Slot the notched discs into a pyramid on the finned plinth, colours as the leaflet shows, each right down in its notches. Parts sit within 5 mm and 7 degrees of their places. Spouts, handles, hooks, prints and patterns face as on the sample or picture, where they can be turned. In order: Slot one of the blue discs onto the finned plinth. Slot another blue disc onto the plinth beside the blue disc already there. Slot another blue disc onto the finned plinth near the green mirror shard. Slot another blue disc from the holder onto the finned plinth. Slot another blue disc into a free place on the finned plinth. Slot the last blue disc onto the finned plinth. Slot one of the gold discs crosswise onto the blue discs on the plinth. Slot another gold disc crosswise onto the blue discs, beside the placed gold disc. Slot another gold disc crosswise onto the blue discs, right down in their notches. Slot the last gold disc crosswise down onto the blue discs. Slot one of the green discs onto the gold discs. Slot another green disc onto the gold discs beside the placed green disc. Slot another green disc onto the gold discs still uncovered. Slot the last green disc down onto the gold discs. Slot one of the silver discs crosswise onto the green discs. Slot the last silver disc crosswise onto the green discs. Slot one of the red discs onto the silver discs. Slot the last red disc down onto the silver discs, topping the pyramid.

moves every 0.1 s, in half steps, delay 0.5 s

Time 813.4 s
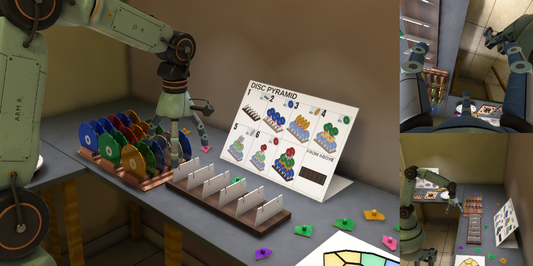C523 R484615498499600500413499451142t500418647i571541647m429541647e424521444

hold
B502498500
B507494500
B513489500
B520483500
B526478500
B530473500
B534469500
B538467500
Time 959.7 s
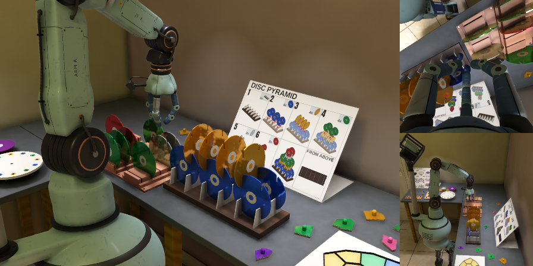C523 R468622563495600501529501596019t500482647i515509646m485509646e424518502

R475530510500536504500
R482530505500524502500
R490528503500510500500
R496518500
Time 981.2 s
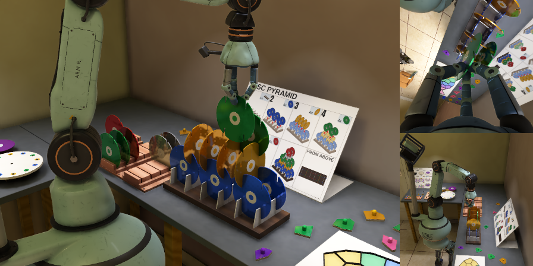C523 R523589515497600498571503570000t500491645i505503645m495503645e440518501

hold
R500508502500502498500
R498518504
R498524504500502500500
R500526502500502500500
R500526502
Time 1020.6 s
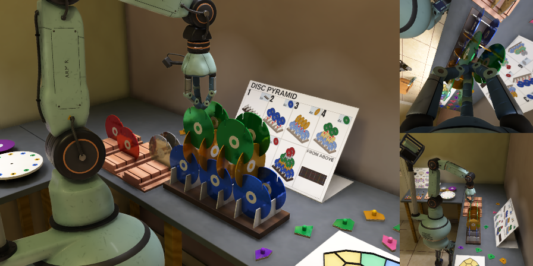C523 R500600538501600501574499567000t500498642i505506648m495506648e425517500

R504490498t500513492i477485482m523485482
R502484498t500504498i494496495m507496495
R498482502t500491501i507504500m494504500
R491484513t500488502i510505499m490505499
R484486523t500488502
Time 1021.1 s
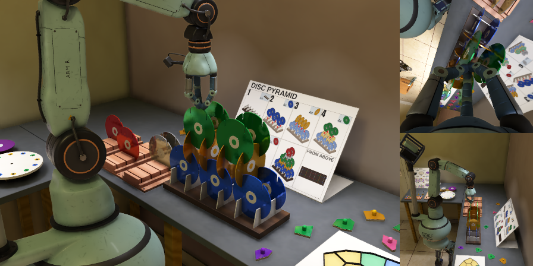C523 R500599538500600500574500567000t500496644i505504647m495504648e425518500

R471492539m494502500
R460502553
R451516568500498500500m499500500
R448528575
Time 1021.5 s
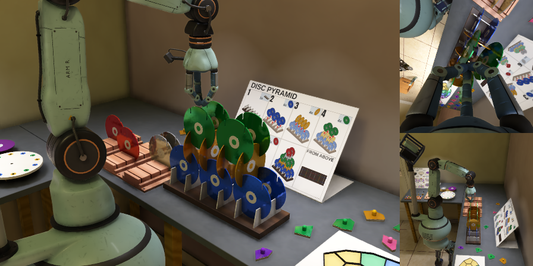C523 R500596539500600500574500567006t500490645i509506647m491507647e424517499

R446538579
R446544577500500502500
R448552573
R450560570500498500500
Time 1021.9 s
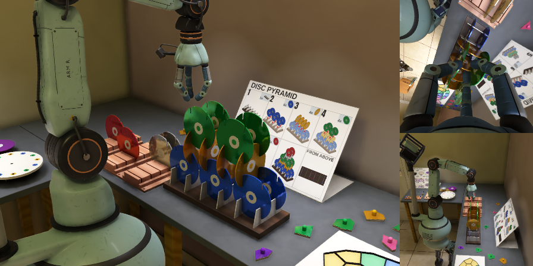C523 R492597550500600500574500567019t500483646i515509647m485509647e423517499

R453568564
R461574557500498502500
R470576545
R479574532
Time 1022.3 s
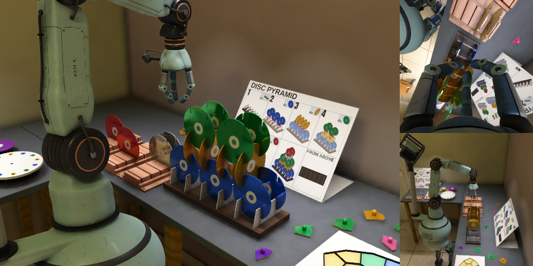C523 R480606566500600499574501567019t500483646i515509647m485509647e425518504

R486564519
R491552509
R498538504500500500500
R500526500
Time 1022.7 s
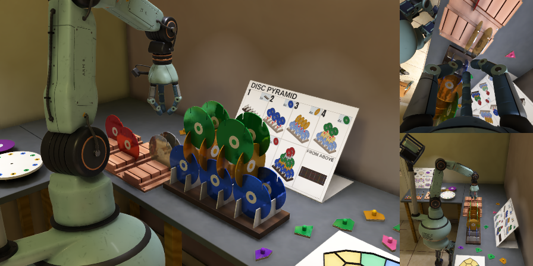C523 R470623579500600497573502568019t500483646i515509647m485509647e430521514

R500516500
R500508500
R500504500
hold
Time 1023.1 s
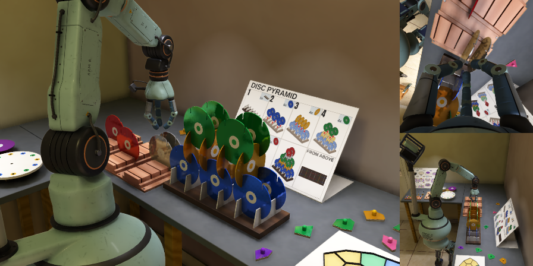C523 R469633581500600497573502568019t500483646i515509647m485509647e432523520

hold
R500510502
R500520506500498500500t500505500i495497500m505497500
R500530506
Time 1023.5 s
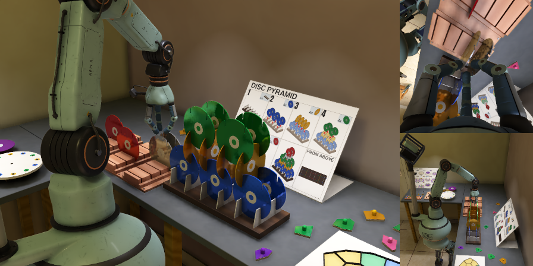C523 R469636581500600497573502568019t500483646i515509647m485509647e433524521

R500534502
R500530500t500505500i495497499m505497499
R500520500t500505500i495497499m505497499
R500510500i495497500m505497500
Rt500499500i496497500m499500500
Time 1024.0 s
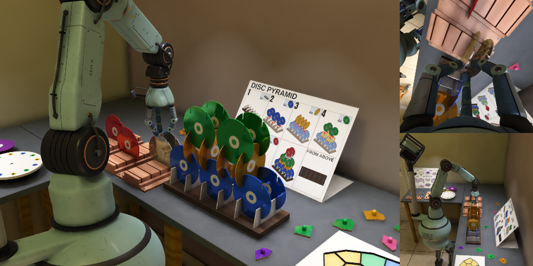C523 R469638582500600497572502569015t500485646i514508647m486508647e434525524

R500502500i496497500
Rt500507497i494496496m506495496
Rt500516492i485490488m518489489
Rt500523486i477485479m527485480
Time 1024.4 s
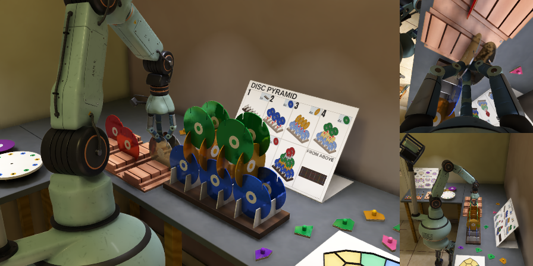C523 R469644582500600497572502569003t500490647i508506647m492505647e435526526

Rt500523485i475484478m526484478
hold
Rt500522486i476485479m525485479
R500492500
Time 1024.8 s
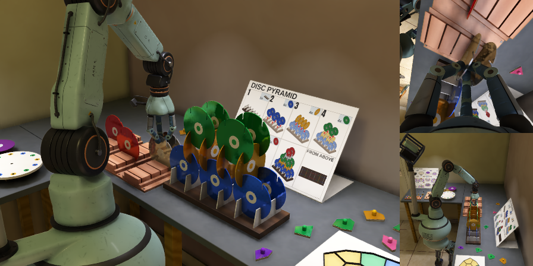C523 R469644582500600497572502569002t500490647i505504647m492505646e435526526

R500482500
R500468500
R500454500
R500436498500498500500
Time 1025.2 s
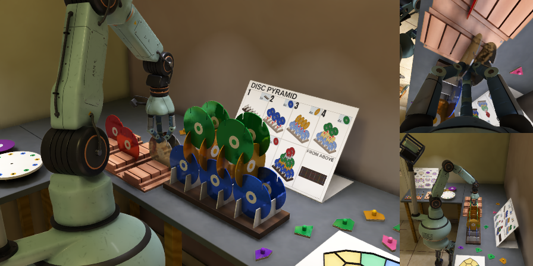C523 R469644582500600497572502569000t500491646i505504646m494504645e435526526

R502422498500494500500
R504410498500484500500
R506408496498472500500
R509408491498466500500
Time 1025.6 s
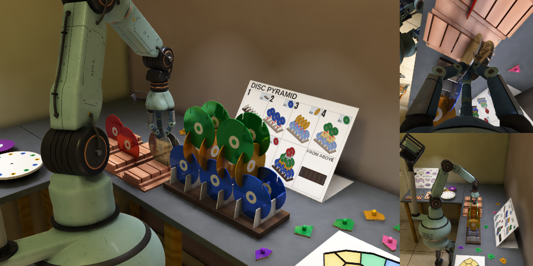C523 R469636582500600498572502569000t500491646i505504646m494504645e433524523

R511410487498464500500
R515412483498464500500
R520416478498464500500
R526416474498464502500
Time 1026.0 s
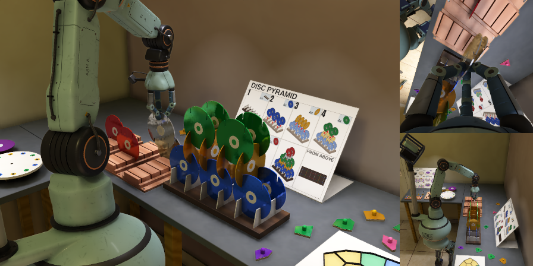C523 R469619582500600498563502577000t500491646i505504646m494504645e429521514

R530420469498464502500
R533424465498464500500
R539428461500464500500
R543434456500464500500
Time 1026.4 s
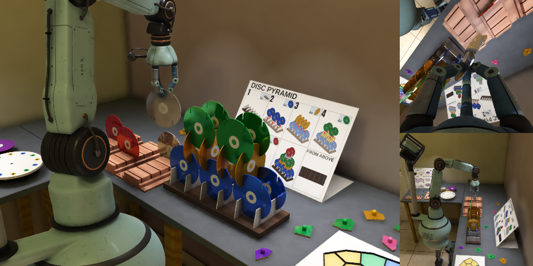C523 R473597577501600498537502593000t500491646i505504646m494504645e427519508

R546442452498464500500
R552448448498462500500
R556454445498462500500
R557462441498464500500
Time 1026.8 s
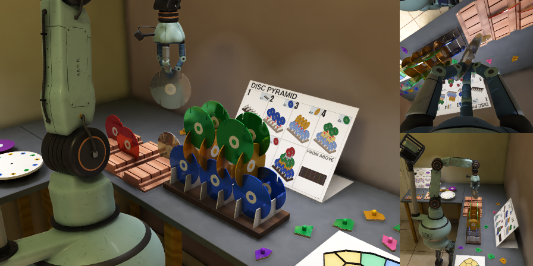C523 R480582570500600498513502599000t500491646i505504646m494504645e426518504

R559468437498464500500
R559476437498464500500
R561482437498464498500
R563490435498462498500
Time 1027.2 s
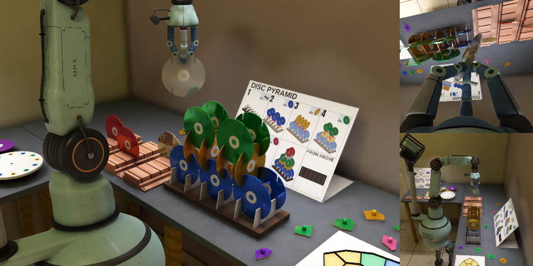C523 R493569557500600498481502598000t500491646i505504646m494504645e427518503

R563498435498462500500
R561508437498464500500
R555516441498468500500
R544522454498476500500
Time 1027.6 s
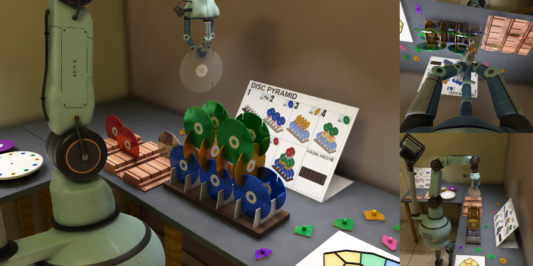C523 R504564545501600498459502591000t500491646i505504646m494504645e431518503

R532526469498484498500
R517526483
R503524494
R500516500
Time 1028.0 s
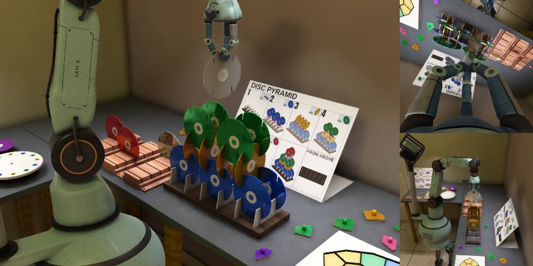C523 R518566532501600498436502577000t500491646i505504646m494504645e437518503

R500510502
hold
hold
hold
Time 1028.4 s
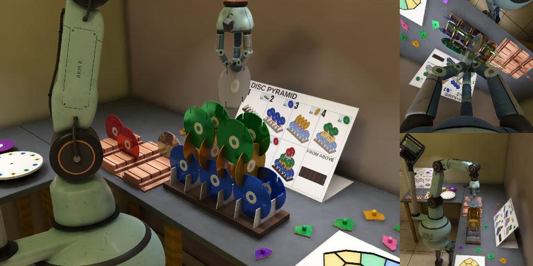C523 R522571527501600498431502572000t500491646i505504646m494504645e439519503

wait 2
R500506498502500500500
R500514496504500498500
R498520496504500498500
R498524498
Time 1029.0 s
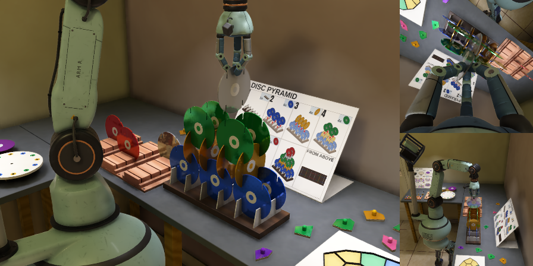C523 R522572527502600498431503572000t500491646i505504646m494504645e439519503

R500526500
R500522502t500517490i481488485m520488485
R500514500t500506497i493496496m507496496
R500508500t500499500i501500500m499500500
R500512498t500498500i502501500m498501500
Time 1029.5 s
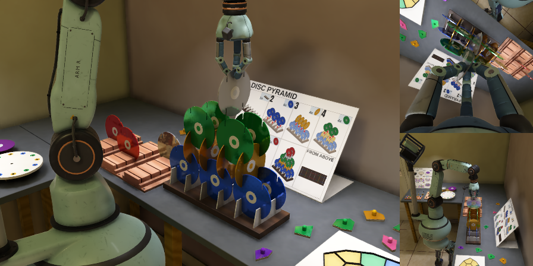C523 R522576527503600500431502572000t500491646i505504646m494504645e437518502

R500520498
R500530500
R500542500
R502554500500500502500
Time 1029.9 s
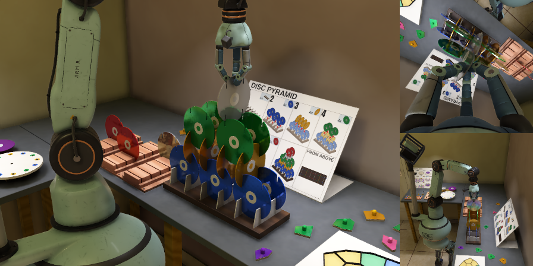C523 R522579527503600500431502572000t500491646i505505646m494505646e437518502

R502562500
R500554500500500502500
R500538500i498497501m503497501
R500522500
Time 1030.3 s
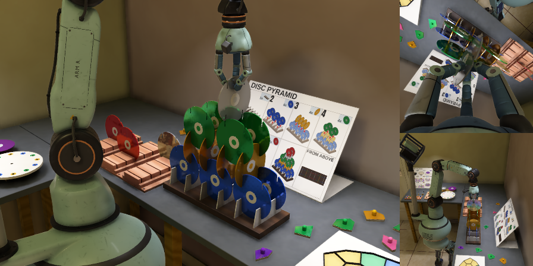C523 R522584527503600500431502572004t500489646i507506646m492506646e437518502

R500512500i497497500m499500500
Rt500505498i495496496m505496496
Rt500513493i485490488m515491488
Rt500520488i477485480m524485481
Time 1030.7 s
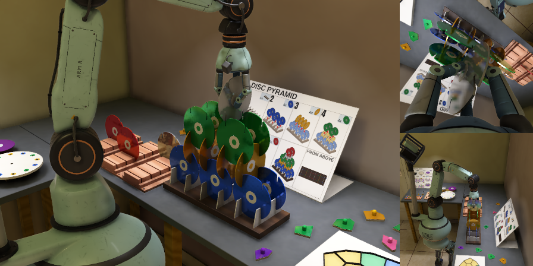C523 R522596527501600500431501572004t500489646i507506646m492506646e439519503

Rt500521487i475485479m526485479
hold
hold
R500500498504502496500m524486480
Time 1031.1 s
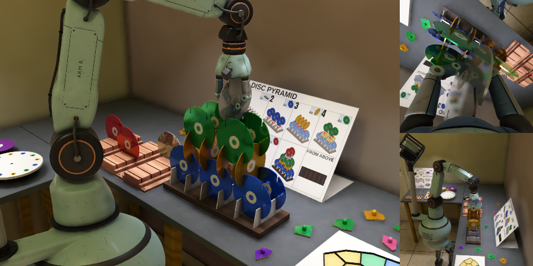C523 R522598527501600500431501572002t500489646i506505647m493505646e439519503

R500500496507502491500
R500504496507502491500
R500512496503502494500
R500518498t500519488
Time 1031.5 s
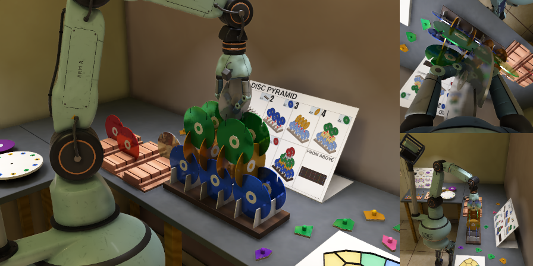C523 R522598527501600500431501572000t500491645i505504645m494504645e439519503

R500520500502500500500
R500520498
R502516496
hold
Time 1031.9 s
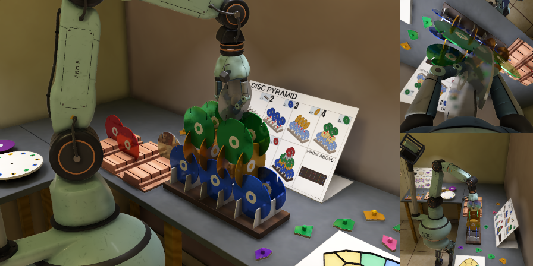C523 R522599526506600504432501573000t500491645i504504645m494504645e436518502

Ri477484480
hold
hold
R502518496
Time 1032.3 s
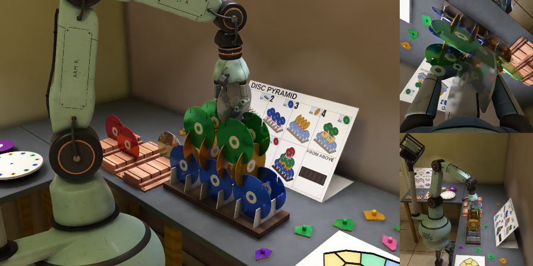C523 R522601526507600505432501574000t500492645i504505645m494504645e436518502

R502524496
R502530496500498504500
R502534496
R500536494500498504500
R500534494
R502518498500500502500
hold
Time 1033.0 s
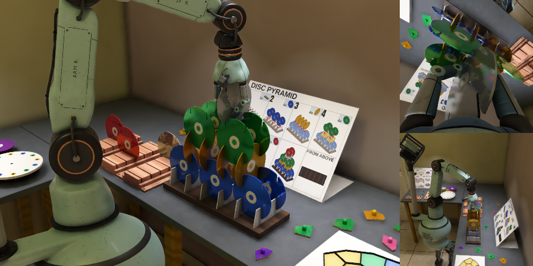C523 R522601526508600506432501573000t500492644i504505645m494504645e436518502

hold
R500518496
R500524496
R500530496500500500500
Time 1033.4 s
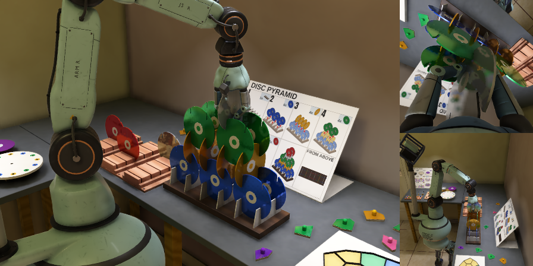C523 R522605526506600507431500572000t500492644i504505645m494505645e437518502

R500534496
R500528498
R500530498500500502500
hold
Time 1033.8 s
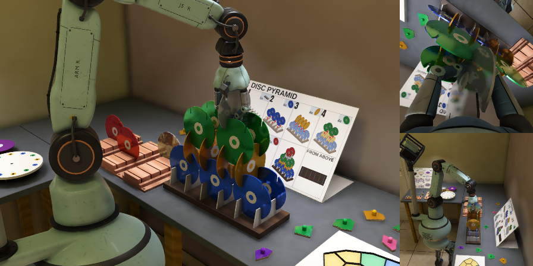C523 R522605526506600507431500572000t500492644i504505645m494505645e438518502

R502530498
hold
hold
R500522498t500509495i487491491m513492491
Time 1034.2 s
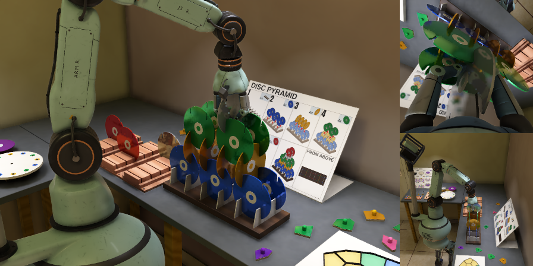C523 R522607526507599507431500572000t500492644i504505645m494505645e437518502

R500514498t500499500i499500500m501500500
R500508498t500498500i502501500m499501500
R500502500t500498500m499501500
R500492500
R500482500
R500464500
R500448500t500496500i505503500m496502500
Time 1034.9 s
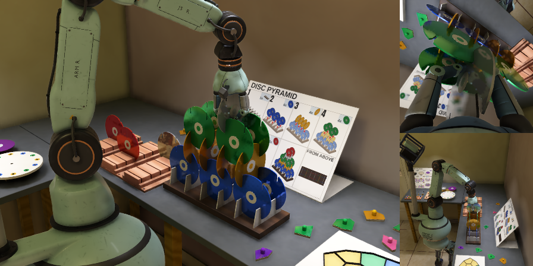C523 R522607526507600507431500572001t500491644i505506646m493506646e437518502

R500430500t500493501i507503501m494502501
R500416500t500492502i507502501m494502501
R500410500t500497502
R498416502500502500500i503500500m497501500
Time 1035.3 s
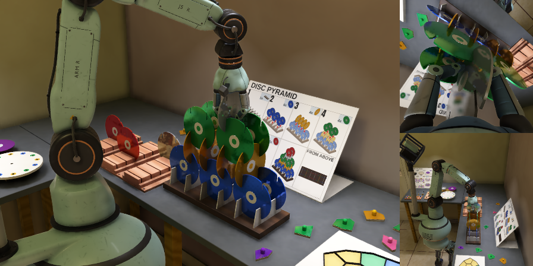C523 R522604526506600507431499572004t500489645i507506646m492507646e436518502

R493434513500508500500t500501500
R484456523500514502500i501500500m499500500
R473480538500522502500
R464500551500530502500
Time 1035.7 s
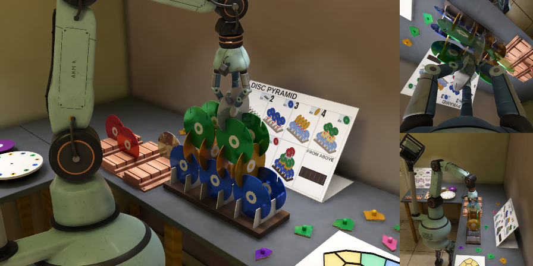C523 R522588526506600507431499572017t500482646i513509646m487508646e433518501

R459516558500534502500
R457530560500536502500
R459538560500538502500
R459542558500538502500
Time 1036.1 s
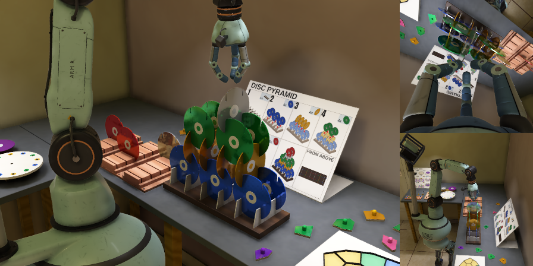C523 R519575530506600507437499578019t500483646i515509646m485509646e431518501

R458544556502538502500
R460548555502538502500
R462550553500538504500
R462550553500538504500
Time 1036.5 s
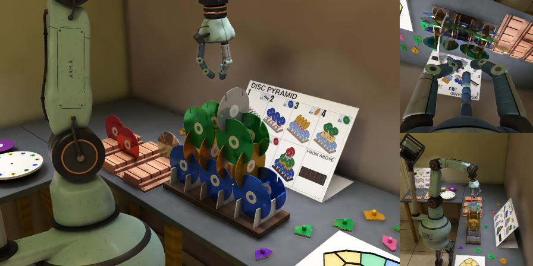C523 R510580542507600504459499591019t500483646i515509646m485509646e428518501

R464550553502538502500
R464552551502538502500
R464554551502538502500
R464554551500538502500
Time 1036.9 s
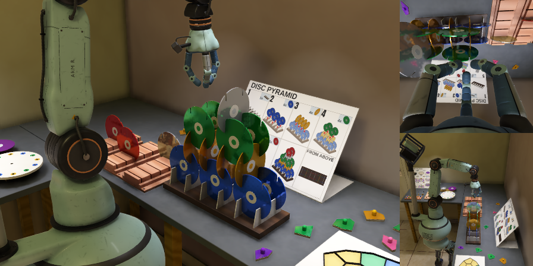C523 R500591555506600501491499600019t500483646i515509646m485509646e428518503

R464556549500538504500
R466556547502538504500
R468558547502538502500
R468558545500538502500
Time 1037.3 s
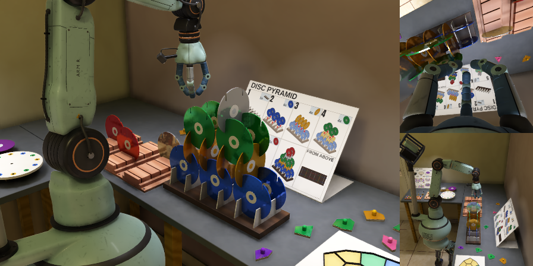C523 R492603567505600500520499598019t500483646i515509646m485509646e430519507

R468560545500536502500
R469560543502536502500
R475556534502530502500
R480548526502524502500
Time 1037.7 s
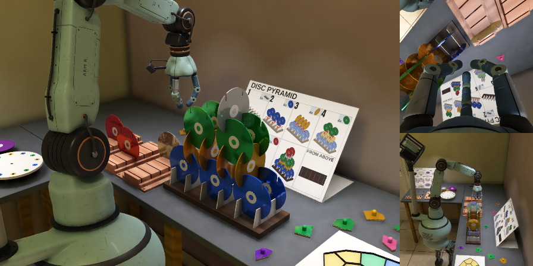C523 R485613576503600498544500590019t500483646i515509646m485509646e433521515

R487538517500514502500
R495528508
R498518504
R500510500
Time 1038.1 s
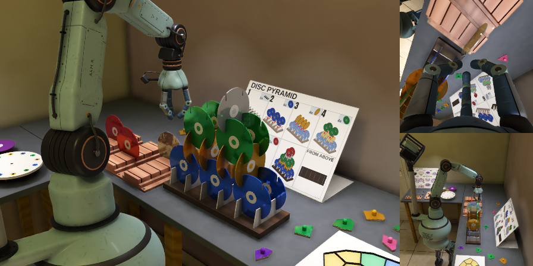C523 R478627586501600497567501575019t500483646i515509646m485509646e436525523

hold
hold
hold
R498508500
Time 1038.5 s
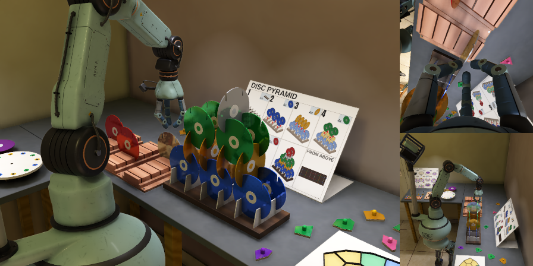C523 R476634589500600497573502568019t500483646i515509646m485509646e437527527

R498520500t500504500i496498500m504498500
R498530500500500498500
R500536500t500505500i496498500m504497500
R500532500t500505500i496497500m504497500
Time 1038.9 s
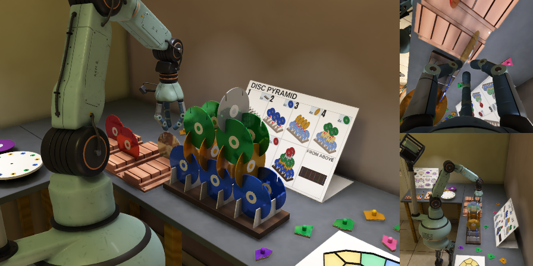C523 R476635589500600497573502569019t500483646i515509646m485509646e437527527

R500520500t500504500i496497500m504497500
R500510500t500505500i496497500m504497500
Rt500499500i495497500m500500499
Ri495497500m499500500
